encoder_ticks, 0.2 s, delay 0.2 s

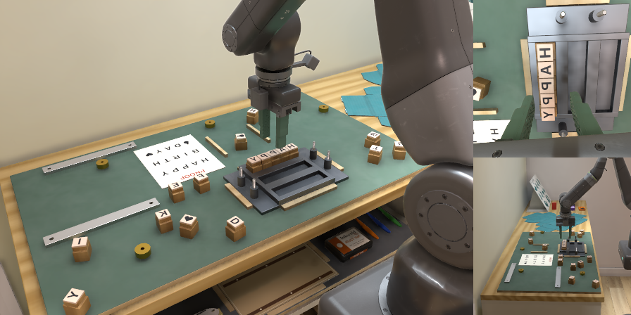R joints -6 35 98 0 46 92, 498 -23 97, 0 0 -100, -100 -6 0, 42. Torso joints 482. Base. Camera -143 423 528, 74 -42 -52, -51 -86 -3
1985,2445,3168,2047,2577,3095,42,482,0,0,2048

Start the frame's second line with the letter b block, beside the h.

2132,2443,3163,2051,2585,2857,42,482,0,0,2048
